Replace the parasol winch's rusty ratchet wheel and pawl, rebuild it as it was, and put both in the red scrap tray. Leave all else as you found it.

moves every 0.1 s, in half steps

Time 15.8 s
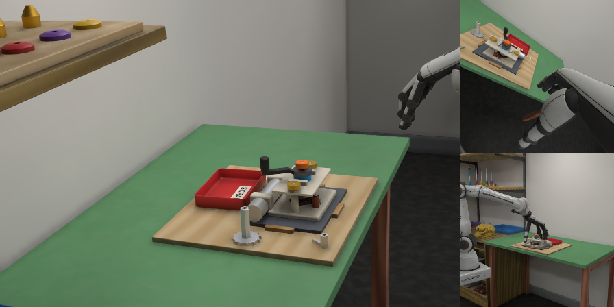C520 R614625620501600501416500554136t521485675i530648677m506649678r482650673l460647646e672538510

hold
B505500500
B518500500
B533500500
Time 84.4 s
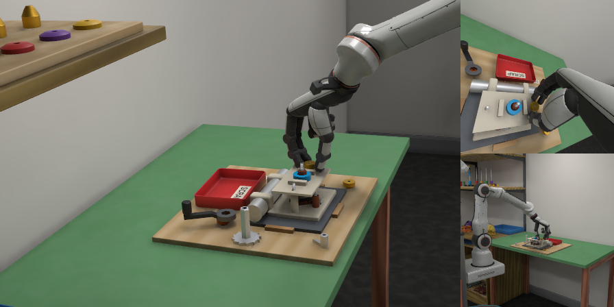C520 R542638615500600500440500580031t522540676i534593678m508593677r486557591l469556583e643537534

Rr500501497l501501497
Rt500501500i500499500m501500500r500500496l501501496
Rt500496501i500501500m501503501r500500503l500500503
Rm500503501r500501505l500499502
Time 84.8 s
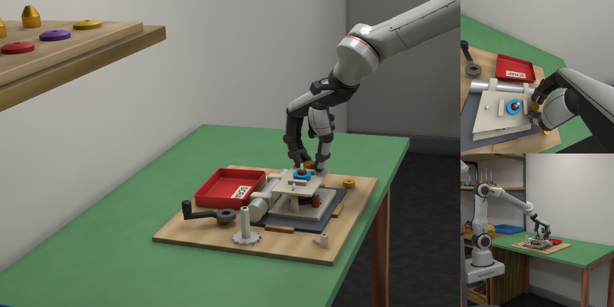C520 R542638615500600500439500580030t522541676i534593678m509593677r486557591l470556582e643537534

Rr500500503l500500502
Rr500499502l500500502
Rt500498500
Rt500501500m500499500l501499502
Rt500504500i500496500m500495500
hold
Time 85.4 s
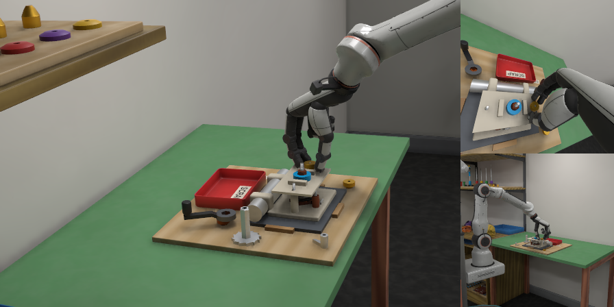C520 R542638615500600500439500580030t522541676i534592678m509592678r486557594l470555585e643537534

Rt500504500i500496500m500495500
Rt500503500i500496500m500495500
Rt500503500i500496500m500495500
Rt500504500i500496500m500501500
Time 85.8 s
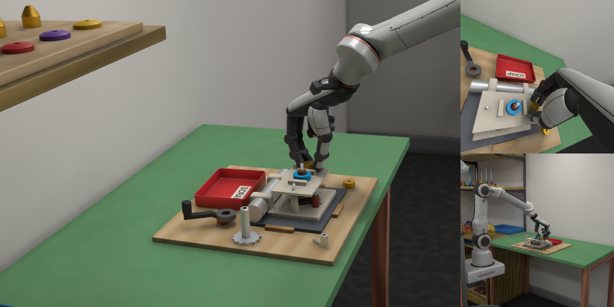C520 R542638615500600500439500580021t522545677i534587678m509587679r486557594l470555585e643537534

Rt500504499i500499500m500497499
Rt501519494i498492497m500490495r500501497l500501497
Rt503532487i497485494m499483492r500500496l501500496
Rt502527490i498487495m499485493r500500496l501501496
R502498501500488500500t502525491i498488496m499486494r500500496l501501496
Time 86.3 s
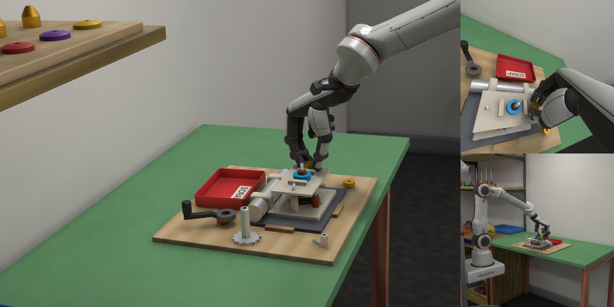C520 R542638615500600500438500579017t522548676i534586677m508586677r486557589l470556581e643537534

R502498501500472500500r500500496l501501496
R502498501500464500500t502526490i498488496r500501496
R502498501500462500500t503530488i498486495m500484493r499501496l500501497
R502498501499460502500t503534486i497484494m499482492r499501496l500500497
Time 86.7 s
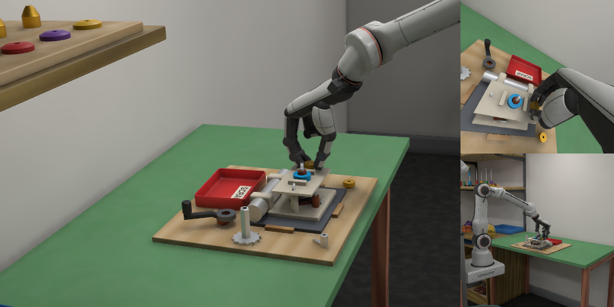C520 R542638615501600500422500562017t522548676i534586677m509586677r486557585l470557577e643537535

R501498502498462501500t503535485i497483493m499481491r499501496l500501497
R499498502498460501500i497483494l500501497
R499498502499458502500r500502498
R499496502499470502500m500482492l500501499
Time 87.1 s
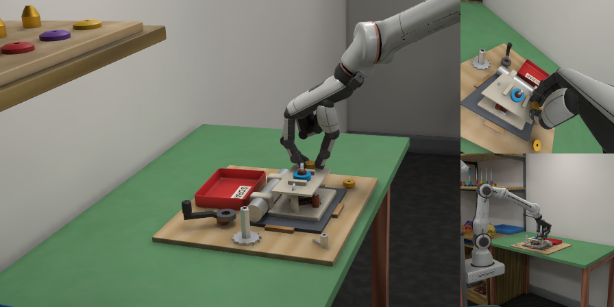C520 R542639616501600500406500533015t521549675i534585677m508585677r486559581l469559573e640538538

Rt505535486r500502499l500501499
hold
hold
Rt505532488i496485495m499484493r499501499
Rt502515495i498493498m500493497
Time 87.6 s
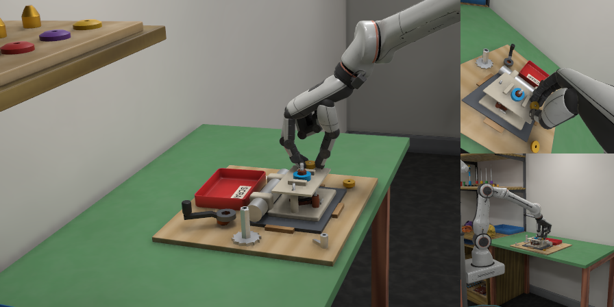C520 R542638616500600500405500531016t521548676i534585677m508585677r486561580l469559572e640538539

Rt500499500i501500500m501500500r500499500
Ri500501500m500501500r501499500
Rt500499500i500502500m500502500
Rt500499500i500502500m500502500
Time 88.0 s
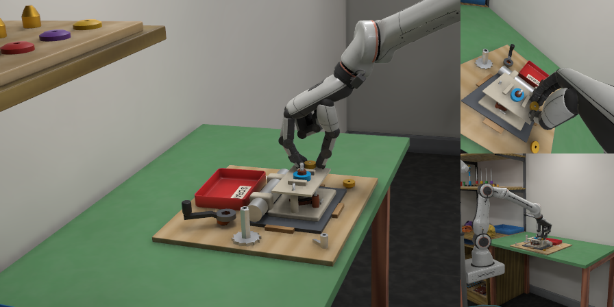C520 R542638616500600500405500531021t520545676i535587678m509587678r487560580l469559572e639538539

Rt500498500i500504500m500504500
Rt501494500i500506500m500506500r500497504l501498505
Ri499505500r499498509l500498505
Rt501497500r499499507l501497508
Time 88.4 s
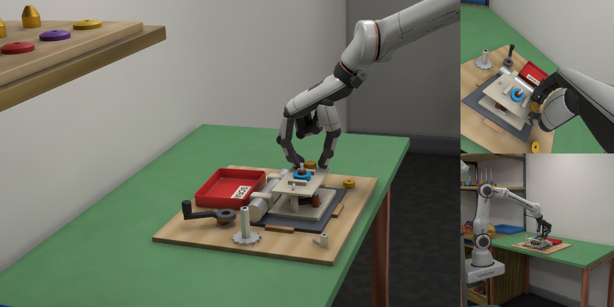C520 R542638616500600500405500531032t521540676i535593678m509593678r486557584l469558576e639538539

Rr500500504l500499505
R494498507500504500500r500500503l500501504
R482496518500512500500r500500503l501500502
R478498527500512500500r500500503l501500502
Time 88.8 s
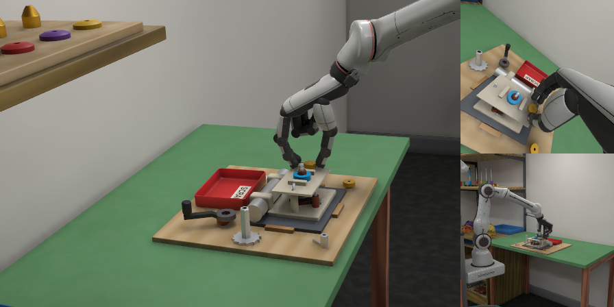C520 R540638618501600499407501536037t521535677i534593678m509594678r486557590l469557582e638538540

R480498532t500502500r500500503
R474498524t501507500r500500503l500499502
R462500510t503509499
R462500487t505509499
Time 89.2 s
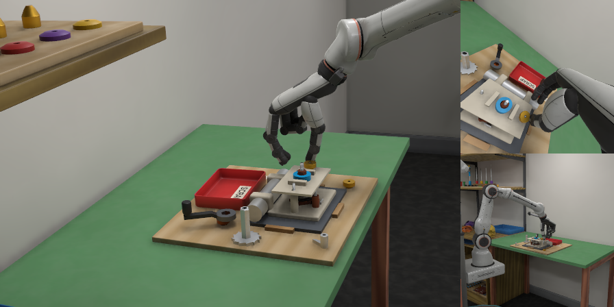C520 R535638623501600499407501537036t516536677i534593678m509594678r486557593l469556584e633539545

R470498466t507508499
R485492458t509503500
R497482460t508497501l501500500
R515482469t504496501
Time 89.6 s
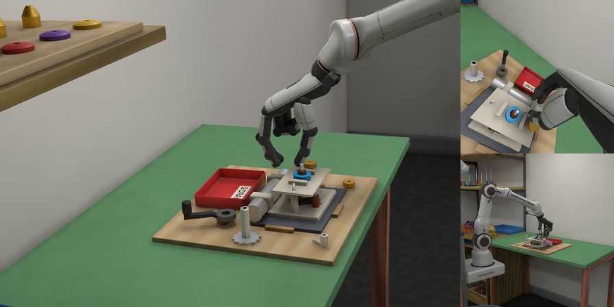C520 R531636615500600500407500537029t523544676i534593678m509594678r486557594l470556585e634539542

R535492473t500496501
R543502488t498496500
R540510506t497498500
R524514524t498499500
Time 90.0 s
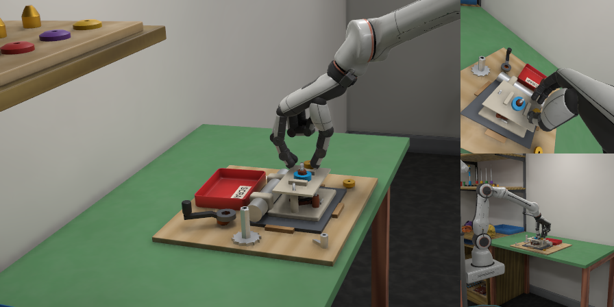C520 R539637614500600500407500537032t523540676i534593678m509594678r486557594l470556584e640538538

R508512536
R496504541t498500500
R488500540
R474500526t498509499
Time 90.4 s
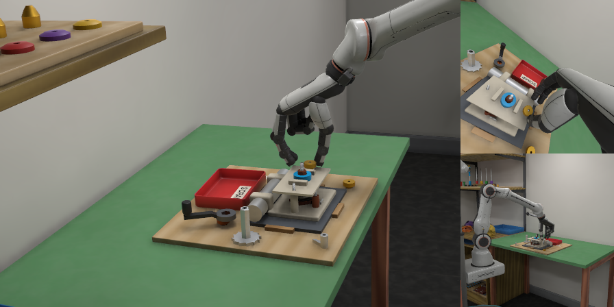C520 R538638622500600499407501537040t519533677i534593678m509594678r486557594l470556584e636539542

R462500510t500510499
R462498487t503510499
R470498468t506507499
R483492459t508503499
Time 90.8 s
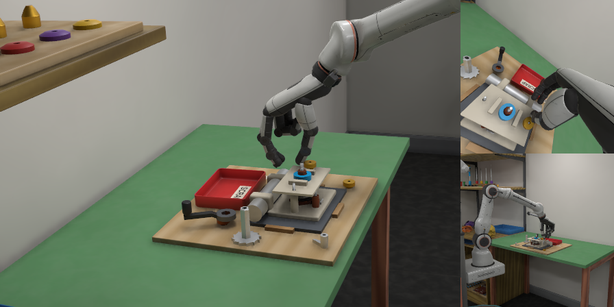C520 R531638619500600500407501537026t519547675i534593678m509594678r486557594l470556584e633539545

R495482461t508498501
R515482469t504496501
R535492473t500495501
R543502488t498496501
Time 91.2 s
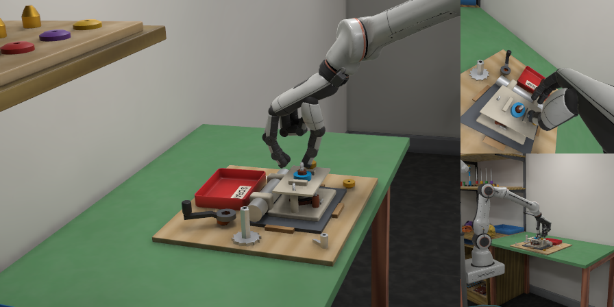C520 R535636612500600500407500537031t523541676i534593678m509594678r486557594l470556584e638538539

R540510507
R524512524
R507510533t499499500
R494504540
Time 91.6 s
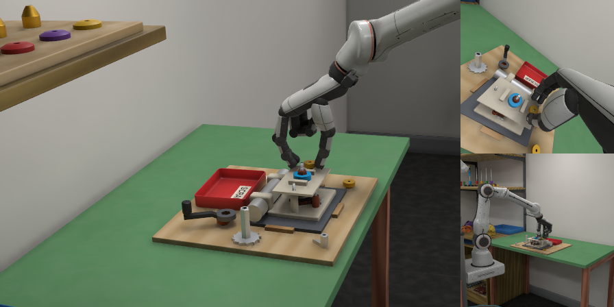C520 R539638617500600500407500537039t523534678i534593678m509594678r486557594l470556584e639538539

R486502540
R473500528t498509498
R462498510t501510498
R462498487t504510498
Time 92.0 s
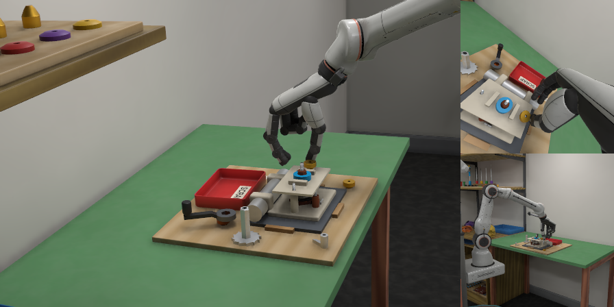C520 R534638623501600500407501537033t516539676i534593678m509594678r486557594l470556584e634539545

R470498468t507508499
R483492459t508503500
R495482459t508497502
R515482469t504496501
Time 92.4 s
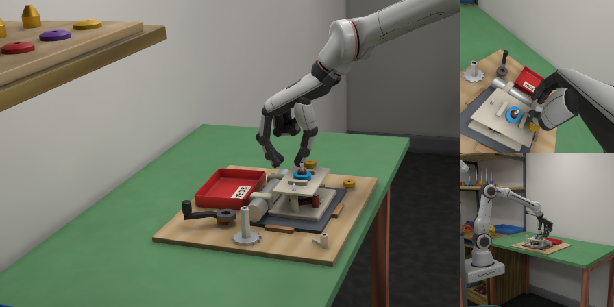C520 R531636615500600500407500537028t522544676i534593678m509594678r486557594l470556584e634539542

R535492475t500496501
R542502485t501495501
R540510506t498497501
R524512524
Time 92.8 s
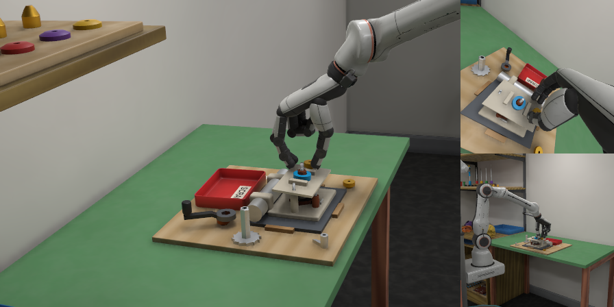C520 R538636613500600500407500537032t523540677i534593678m509594678r486557594l470556584e640538538

R509510534t498499500
R495504538
R486502540t497504499
R475500528t498509498
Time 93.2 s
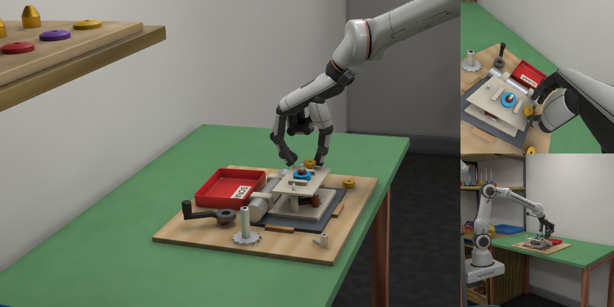C520 R538638621500600500407501537040t519532677i534593678m509594678r486557594l470556584e636539543

R464498510t501510498
R462498487t504510499
R470498468
R483492459t508503500
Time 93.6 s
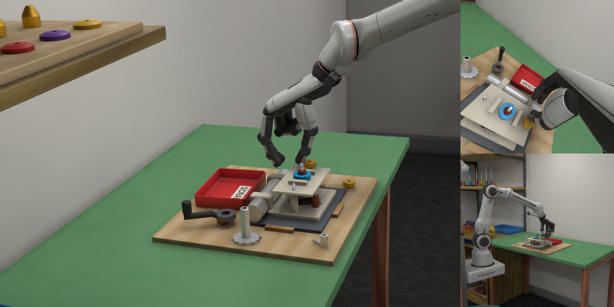C520 R531638620500600500407501537026t517546675i534593678m509594678r486557594l470556584e633539545

R495484459t507497501
R514484467t504495501
R535490473t500495501
R542502485t502494501
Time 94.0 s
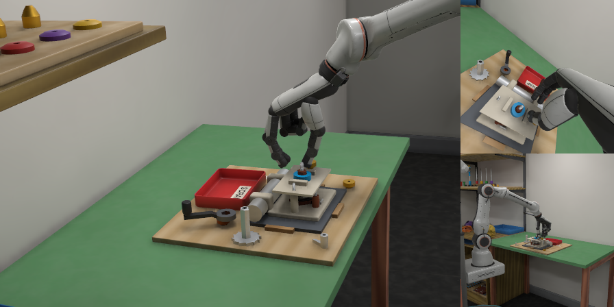C520 R535635612500600500407500537031t523542676i534593678m509594678r486557594l470556584e638538539

R540510507t498497501
R524514524
R509510534
R500504529
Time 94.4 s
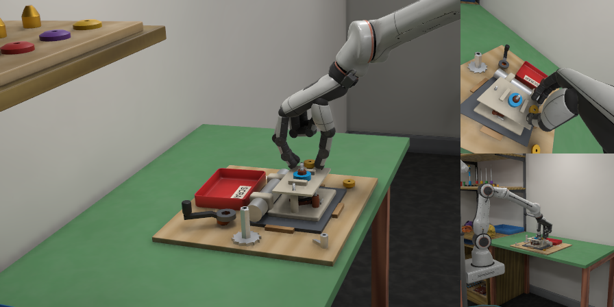C520 R539638617500600500407500537038t523534678i534593678m509594678r486557594l470556584e639538539

Rt498504499
Rt498507498
Rt499508498
Rt501508498
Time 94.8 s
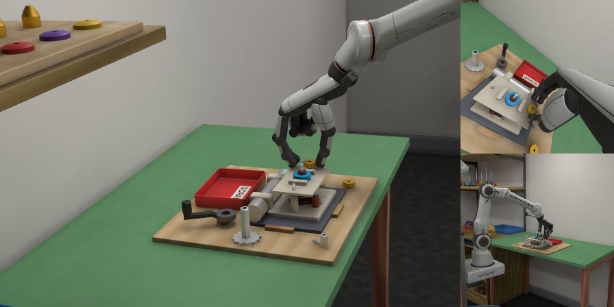C520 R539638618500600500407501537037t519535677i534593678m509594678r486557594l470556584e638538541

R494498507t502509498
R487496521
R476498524t503511498
R463498512
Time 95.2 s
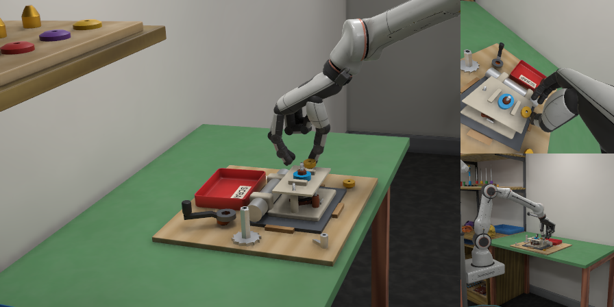C520 R536638623500600500407501537030t518542675i534593678m509594678r486557594l470556584e635539544

R461498491t505506500
R469498470t505502501
R482494461t504498501
R494486463t503495501
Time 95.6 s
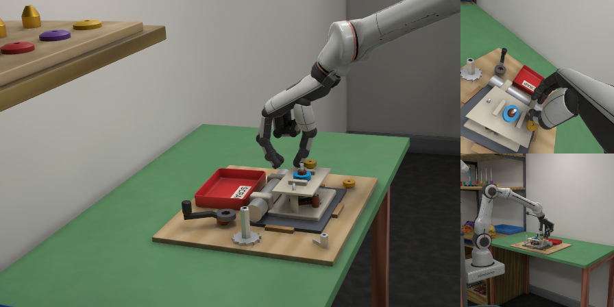C520 R530637617501600500407501537027t523546676i534593678m509594678r486557594l470556584e633539544

R511482470t500494501
R531488472t498495501
R541500483t500494501
R541510502
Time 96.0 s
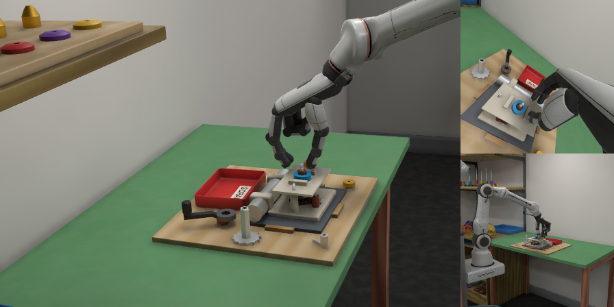C520 R537636613500600500407500537033t522540676i534593678m509594678r486557594l470556584e639538538

R530514519t500499500
R511510533
R497504539
R488500540
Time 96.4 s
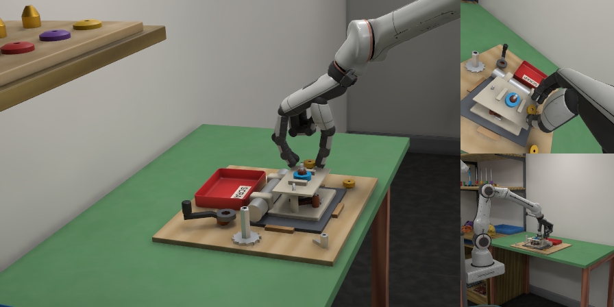C520 R539638618500600500407500537040t522533677i534593678m509594678r486557594l470556584e638538541

R476500531t498508499
R465500513t501509499
R463500491t503508499
R469500470t505505499
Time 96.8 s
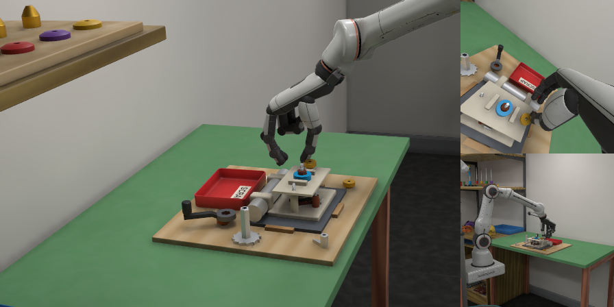C520 R532638622501600500407501537028t517545675i534593678m509594678r486557594l470556584e633539545

R481494459t507501500
R493486460t506496501
R512482468t503494502
R531488472t499495501
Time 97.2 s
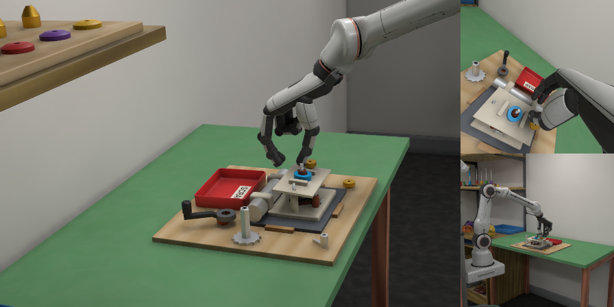C520 R531636615500600500407500537029t522544676i534593678m509594678r486557594l470556584e636539541

R543500481
R539510503
R530512513500506500500t499499500
R521508513499520498500
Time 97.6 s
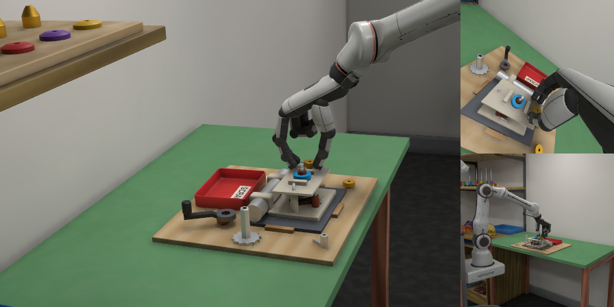C520 R540637614500600500409500541033t522539677i534593678m509594678r486557594l470556584e640538537

R517502507499528498500
R513502506501530498500
R509500505502522501500
R503498503502510501500
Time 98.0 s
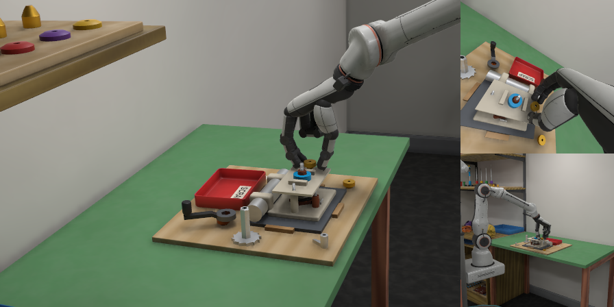C520 R542638616500600500418500557033t522539676i534593678m509594678r486557594l470556584e642537535

hold
hold
hold
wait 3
Rt500505500i500497500m500496500
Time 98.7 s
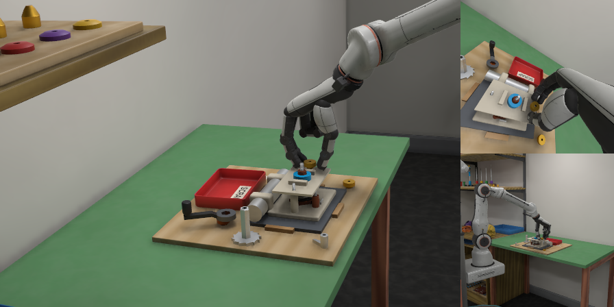C520 R542638616500600500418500557033t522539677i534593678m509594678r486557594l470556584e642537535

hold
Ri500497500m500496500
Rt499504500i500496500m500496500
Rm500496500
